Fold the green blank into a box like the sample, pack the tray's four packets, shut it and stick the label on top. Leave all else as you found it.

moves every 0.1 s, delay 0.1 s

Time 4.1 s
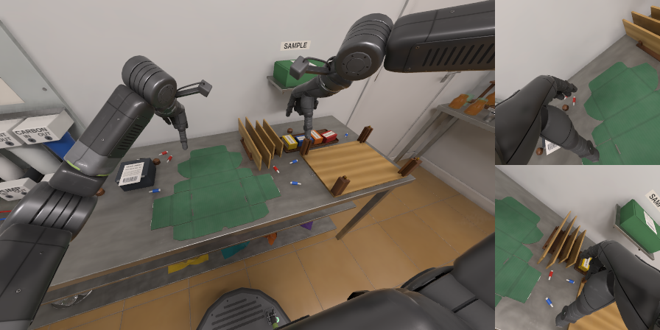C546 R537564355499600500471500596072t515488623i515606624m506544574r490540566l478539560e603501282 L450578358500600500529500404096t515512623i521394624m504394625r487393622l472396602e409572285 E484543

hold
hold
hold
hold
hold
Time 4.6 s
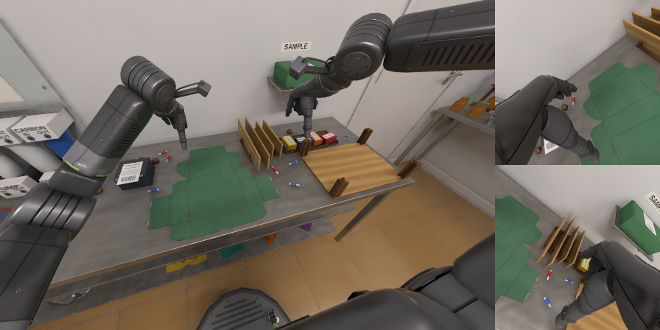C545 R537563355500600500471500596072t515488623i515606624m506544574r490540566l478539560e606501283 L450578359500600500529500404096t515512623i521394624m504394625r487393622l472396602e413572285 E484543

hold
hold
hold
hold
L499499499 E506503
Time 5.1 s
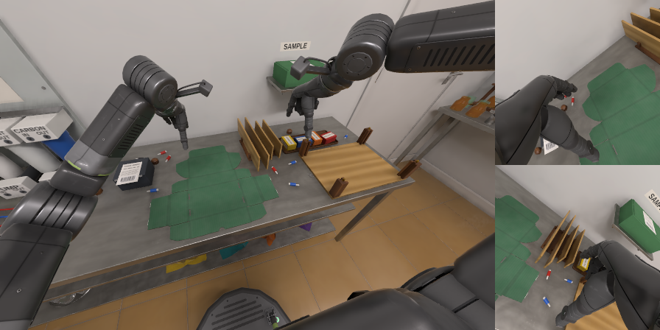C545 R538563355500600500471500596072t515488623i515606624m506544574r490540566l478539560e606501283 L450578359500600500529500404096t515512623i521394624m504394625r487393622l472396602e412572285 E484543

R500499499 E526514
E549527
E562534
E552529
hold
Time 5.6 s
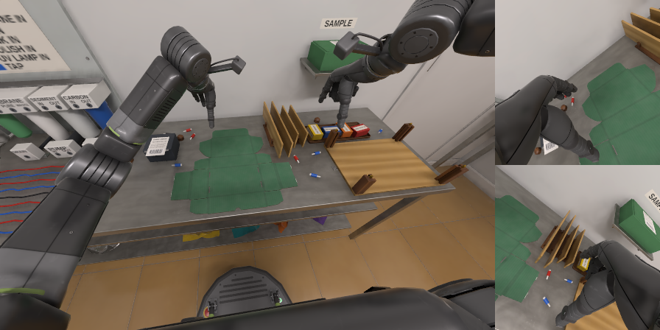C551 R561561347500600500489500599072t515488623i515606624m506544574r490540566l478539560e614499264 L476576367500600500511500401096t515512623i521394624m504394625r487393622l472396602e425569302 E495549

hold
hold
hold
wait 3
R500498499
R505498499
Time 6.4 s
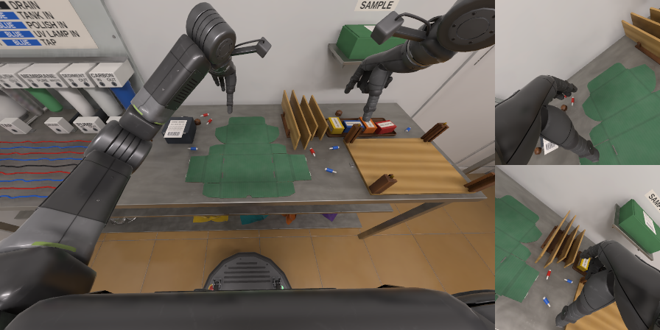C554 R570560343500600500497500600072t515488623i515606624m506544574r490540566l478539560e617498256 L487575370500600500503500400096t515512623i521394624m504394625r487393622l472396602e431569309 E499551

R514496498501501500500
R525495497501502500500e511508487
R536494496501502499500e514511482
R544496495501502500500e517516479 L499499498
R549500492500502500500e520523477
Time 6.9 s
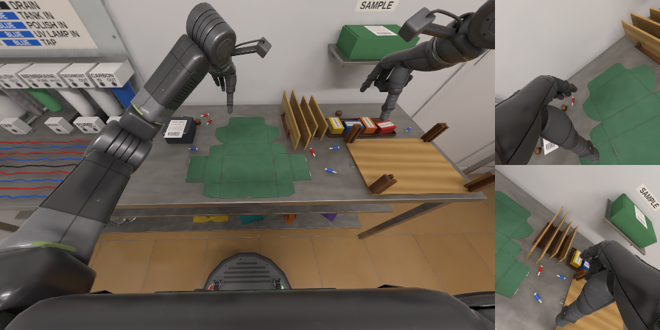C554 R582559343500600501499499600072t515488623i515606624m506544574r490540566l478539560e621502251 L487575370500600500503500400096t515512623i521394624m504394625r487393622l472396602e431569309 E499551

R553505489499501501500e522529476
R553512487499499502500e523535476
R551519485498497503500e523541478
R544528485497494504500e522548483
R534537487497491505500
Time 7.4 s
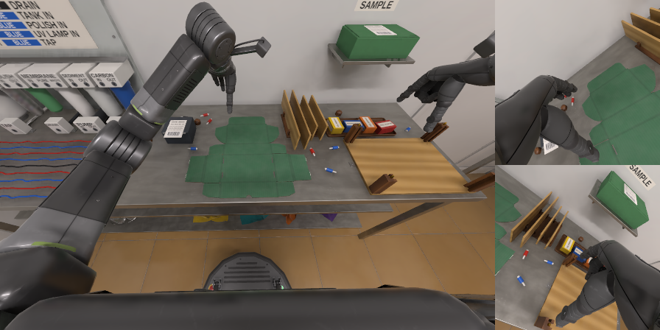C554 R608565338496600499498501600072t515488623i515606624m506544574r490540566l478539560e632517239 L486575370500600500503500400096t515512623i521394624m504394625r487393622l472396602e430569309 E499551

R522544491497487505500e515556497
R508549496498482505500e511559504
R493550502498478505500e506558514
R478549509500475505500e502554524
R466548513500472505500e496552531
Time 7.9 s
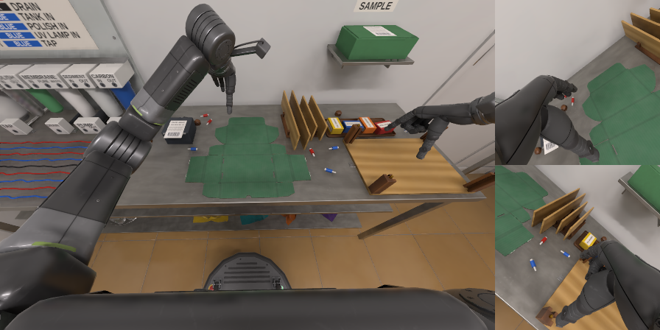C554 R613588336487599493469503595072t515488623i515606624m506544574r490540566l478539560e639546239 L486575370500600500503500400096t515512623i521394624m504394625r487393622l472396602e430569309 E499551

R456539517503469504500e491546539
R448533519504467502500e487538542
R445526519506467501500e484528544
R444518519507468500500e482520544
R445512517508469499500e480514543
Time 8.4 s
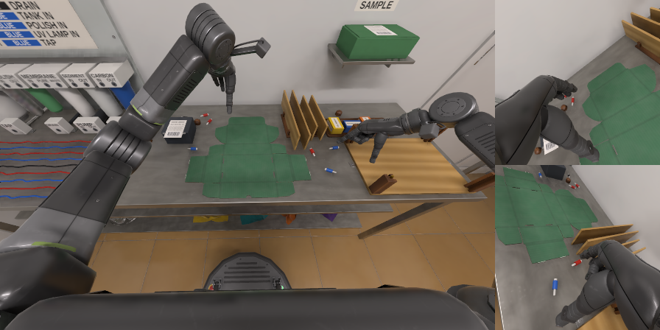C554 R590607344486599491424496565072t515488623i515606624m506544574r490540566l478539560e634567258 L486575370500600500503500400096t515512623i521394624m504394625r487393622l472396602e430569308 E499551

R449507514508472498500e480508540
R455503511507475498500e481503535
R461501509506478498500e482501531
R469499507506482498500e485499525
R476499505505487498500e488498519
